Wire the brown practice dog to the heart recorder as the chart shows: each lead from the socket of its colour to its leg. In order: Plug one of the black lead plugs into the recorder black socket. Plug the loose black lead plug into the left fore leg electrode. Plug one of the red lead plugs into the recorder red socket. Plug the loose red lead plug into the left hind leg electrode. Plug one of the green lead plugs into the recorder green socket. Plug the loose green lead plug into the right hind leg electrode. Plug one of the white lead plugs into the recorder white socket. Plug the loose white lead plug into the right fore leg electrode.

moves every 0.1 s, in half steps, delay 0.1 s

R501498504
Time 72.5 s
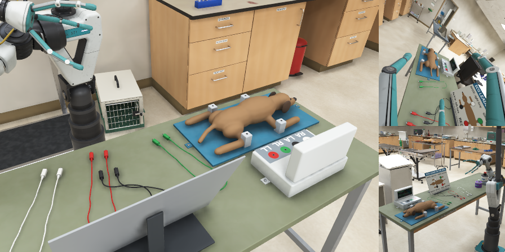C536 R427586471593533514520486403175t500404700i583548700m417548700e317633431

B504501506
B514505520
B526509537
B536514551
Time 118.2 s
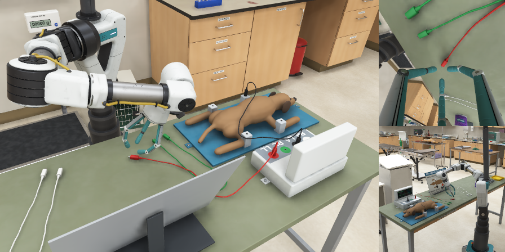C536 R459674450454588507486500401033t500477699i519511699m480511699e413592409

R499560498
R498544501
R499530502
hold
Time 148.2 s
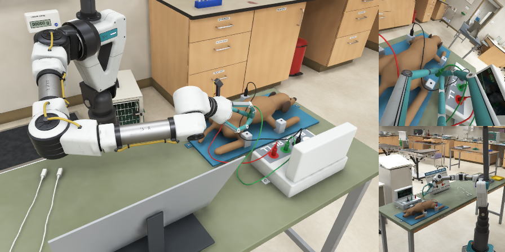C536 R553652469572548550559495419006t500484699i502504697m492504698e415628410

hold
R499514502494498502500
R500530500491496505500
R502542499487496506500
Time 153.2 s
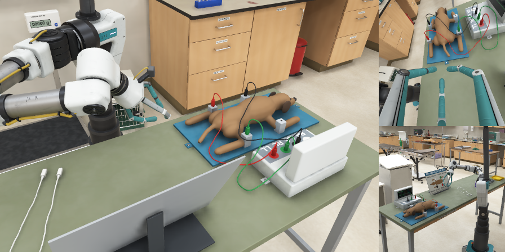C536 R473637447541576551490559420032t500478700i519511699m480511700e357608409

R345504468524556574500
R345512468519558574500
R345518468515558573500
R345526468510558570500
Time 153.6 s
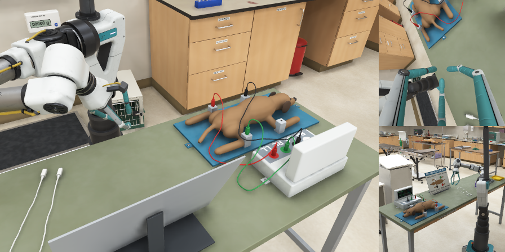C536 R447639441525582551444555438032t500478700i519511699m480511700e344608415

R347536469507556567500
R352548470504554565500
R358562470503552562500e425510551
R365576472500548556500e432512553
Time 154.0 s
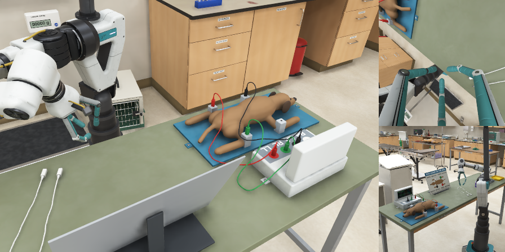C536 R419647434508587549410527466032t500478700i519511699m480511700e331608422

R383590478497544549500e438506553
R403600482496536543500e448504544
R432602488496526530500
R458592493497516518500
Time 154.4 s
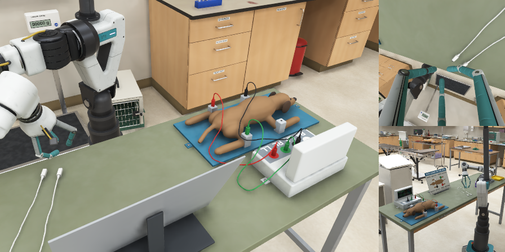C536 R403660430498588547401506486032t500478700i519511699m480511700e322609430

R479564498
R490534503
R497512503499500502500
hold
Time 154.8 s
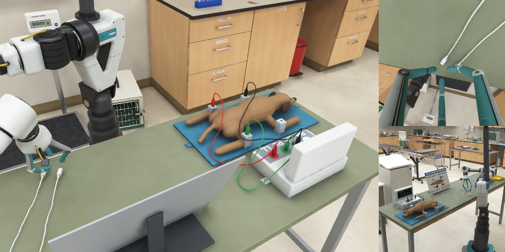C536 R399670430496588547400500491032t500478700i519511699m480511700e320609431

hold
hold
hold
hold
hold
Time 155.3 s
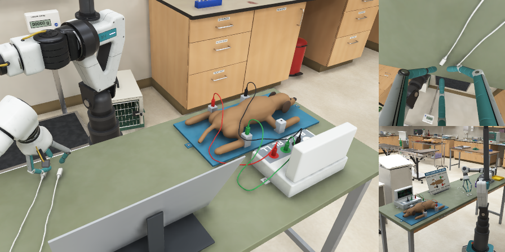C536 R399671430495588547400500490032t500478700i519511699m480511700e321609431

R503498503
hold
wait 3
R499526502500498500500
R501552502500496500500
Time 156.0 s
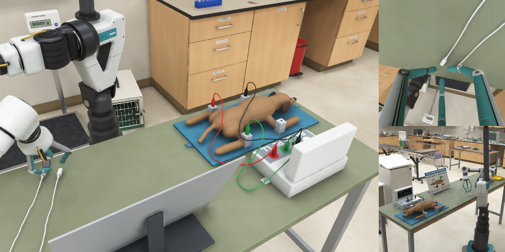C536 R400671430495588547400500490032t500478700i519511699m480511700e321609431

R501564502
R501558502
R499544502
R499530502
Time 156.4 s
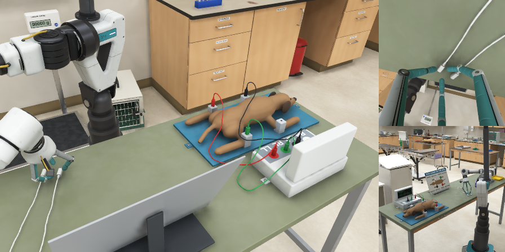C536 R400680429494588547401500488032t500478700i519511699m480511700e322609430

hold
Ri506502503
Rt500506500i503500504m505498500
Ri503499504
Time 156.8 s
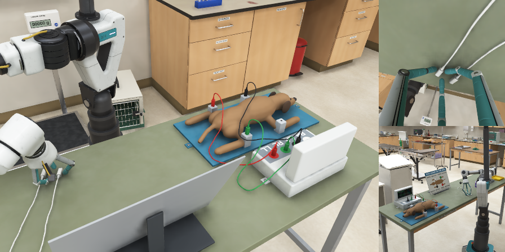C536 R399683429494588547401500488026t500478700i510509696m481511700e322609430

R499504504t500506500m504497500
Rt500506500i502498503m504497500
R499504504i502498503m504497500
Rt500500499i506500502m505498500
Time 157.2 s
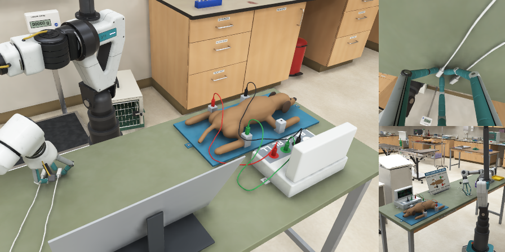C536 R400683429494588547401500489015t500484700i507507698m487508700e322609430

Rm505497500
Rt500502499i504499501m501499499
Rt500513497i491493498m511493495
Rt500524492i479485491m523486488
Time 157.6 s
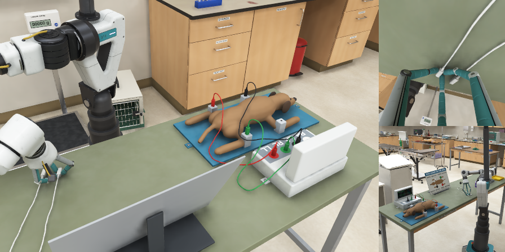C536 R400683429494588547401500488012t500484699i507506697m490506699e322609430

Rt500531487i470479483m532480482
Rm527480484
Ri474479484
Rt500528489i475478484
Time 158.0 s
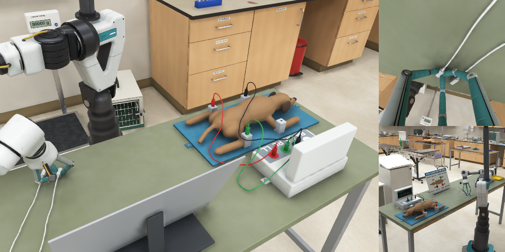C536 R400683430495588547401500488006t500487698i502506697m494506697e322609430

Rm526479485
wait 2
R512476505
R529448508498498499500i476477484m525478485
R558414512494496493500t500525490i479478486m521480487
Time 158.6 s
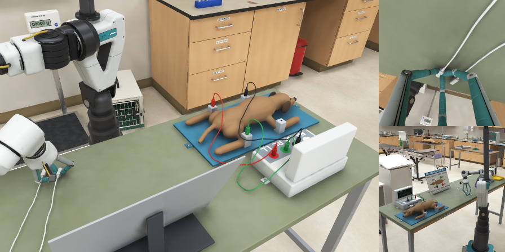C536 R400682430494588547401500488006t500486698i502506697m494506697e323609429

R583396520491496490500t500520493i486481490m515483491
R603390524485494485500m515483492
R619394528482492480500t500522493
R632402533479490477500t500522492m515484492
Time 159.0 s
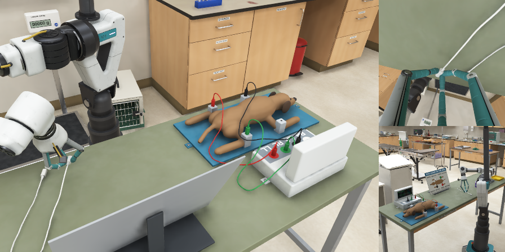C536 R414667432498591542401505486006t500485699i502505697m494505698e330609423

R639410535476490476500t500524491i485481490m516483491
R645420535474488474500t500523492i486481491m514484492
R648428536471488473500t500525491i485480490m515483491e611480443
R652436537469488472500t500524491i487481490m513484492e617472450
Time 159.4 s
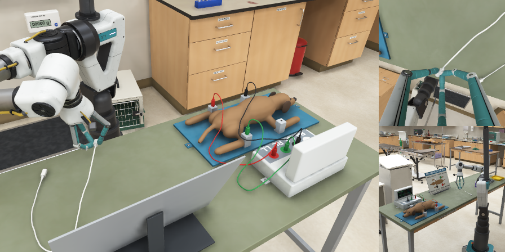C536 R436653436508595529404515478006t500485699i502505697m494504698e348608413

R653442539467486472500t500525490i485480489m515483491
R655448538465486473500t500528488i482478487m518481489
R655452538463486473500t500525491i486480490m515483492
R657458540461486472500t500526490i483478488m518481490
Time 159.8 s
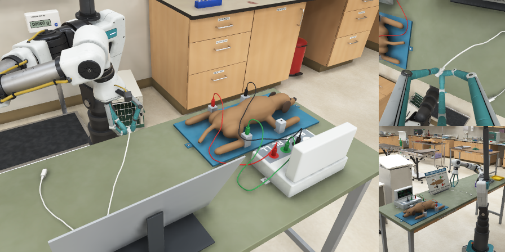C536 R462645440521597513409524467006t500485699i502505697m494504698e370602406

R657462540459484474500t500523492i486480490m514483492
R659466539457484475500t500522492i488480491m512484493e644454500
R661470539457486475500t500525491i485479489m516482491e645450512
R662474541456486477500t500530488i482477486m519481489
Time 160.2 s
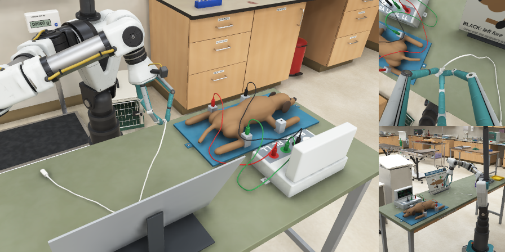C536 R491638445535593492416527453006t500485699i502504697m493504698e394594405

R662478541456486477500t500532487i479475484m522479487
R661482539455486480500t500531487
R661484539455488480500
R661488539455488482500m521479487
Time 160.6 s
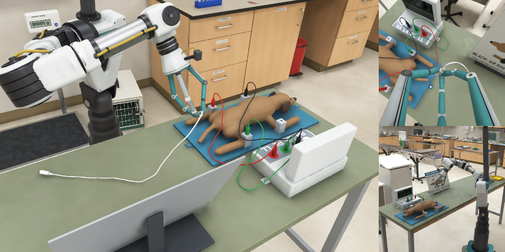C536 R515635449545586475422524442006t500485699i501504696m493504698e419587412

R663492538454488484500
R663498538454490486500
R663500538456492486500i481474485
R663506538457492488500e623490595
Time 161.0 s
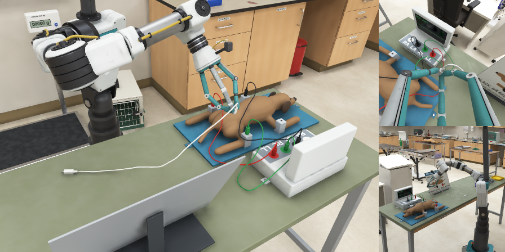C536 R541634454553574459428515432006t500485699i501504696m493503698e441583425

R664510536459494489500e620498605
R664516536462494490500
R664522536464494492500i482474485m520480488
R664530534465496494500
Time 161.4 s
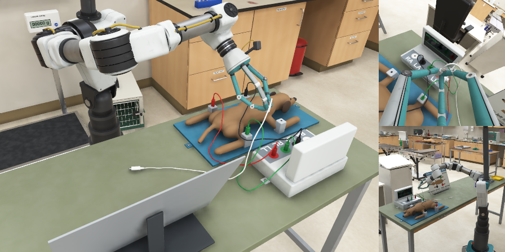C536 R568635459559560446430503428006t500484699i501504696m493503698e460583443

R659540531469496492500
R648554530477498494500
R632566524486498496500i483473485
R599578517
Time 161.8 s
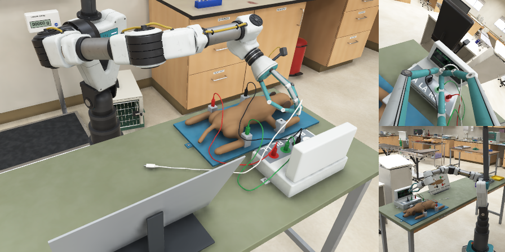C536 R594641464561550438431494427006t500484699i501504696m493503698e475592464

R565580510
R533560505m519480489
R513534501t500528489i487475488m515482491
Rt500523491i492480492m509484494
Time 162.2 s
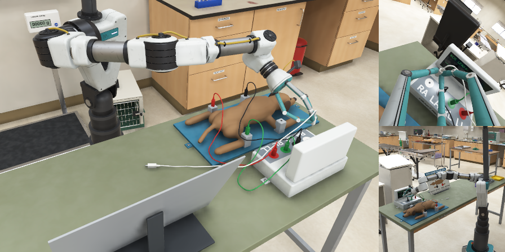C536 R604652466561548438432493427006t500484699i501504696m493503698e480600473

hold
hold
Rt500526490i492481492m510485494
hold
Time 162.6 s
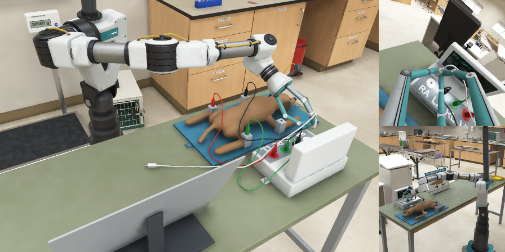C536 R605653466562548438432493427006t500483699i501503696m492502698e480600473

hold
R496498501
hold
R496498501
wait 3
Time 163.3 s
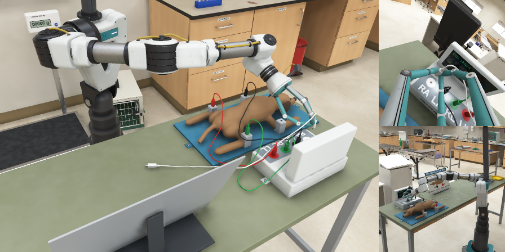C536 R604653465562548438432493427006t500484699i501504696m492502698e480600473

R496512499501500504500
R495528497502498506500
R495542497503498510500i493481493
R497546497503498510500
R498540499502498508500
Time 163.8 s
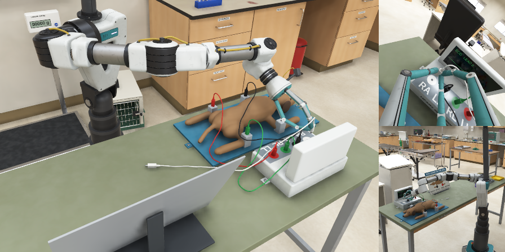C536 R604659465560551439433492427006t500484699i501504697m492502698e480603473

R496532501
R496524501
R498520501
R499520502
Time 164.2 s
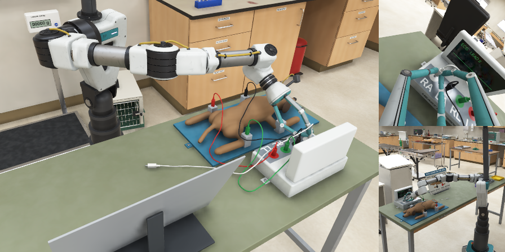C536 R604664464560553440433491426006t500484699i501504697m492502698e480605473

R499520502
R498518501t500526490i491480492m512484493
Rt500529489i488478490m515482491
Rt500531487i484476487m518480489
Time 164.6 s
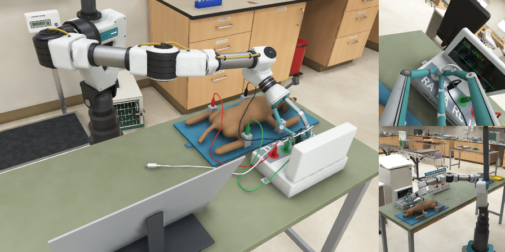C536 R604666465560552440433491426006t500484699i502504697m493502698e480606473

Rt500533486i483475486m519480488
hold
hold
R502510499t500544479i473469478m529474481
Rt500546477i471468475m532472478
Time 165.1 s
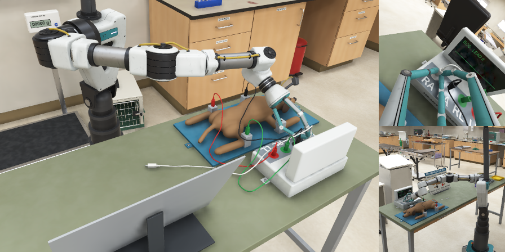C536 R604666465560552440433491426005t500484699i502504696m493503698e480607473

R502514501t500543479i470467475
R502518501t500543479
R502524499
R502526499
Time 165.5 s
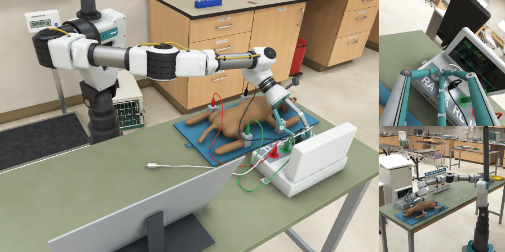C536 R604667465560553440433491426005t500485698i501504696m494503698e480608474

hold
Ri471466475m530471479
Rt500542481i461475473m543475471
hold
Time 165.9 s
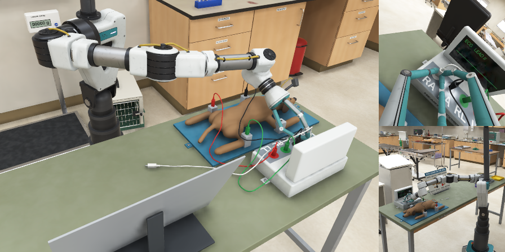C536 R604667465560552440433491426005t500485698i502504696m495504697e480608474

hold
Rm542474471
R501518496t500531487i470479481m533480480
R501526496t500511497i489492495m512493495
R502534493t500499500i500500501m499500500
R502534491t500499500i500501500m498500500
